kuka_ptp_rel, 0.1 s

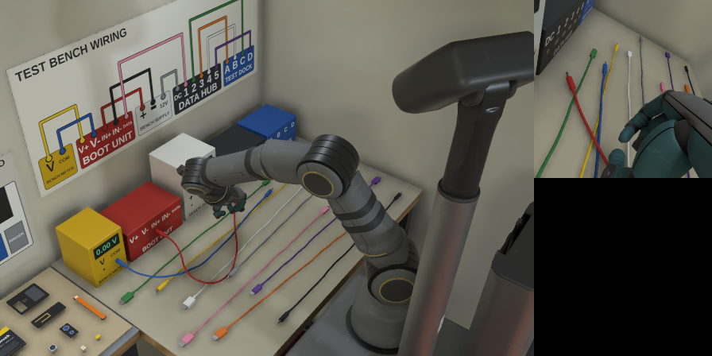R joints -35 26 -26 100 -26 67 136, 484 -13 72, 24 -1 -97, -32 -94 -6, 4, tips 14 27 90, 15 51 92, 6 36 63. Torso joints 502. Base. Camera -226 787 995, 48 -64 -61, -79 -61 2

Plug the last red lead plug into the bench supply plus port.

PTP_REL {A1 1.45, A2 1.58, A3 -0.31, A4 -1.07, A5 0.82, A6 -1.07, A7 0.12}
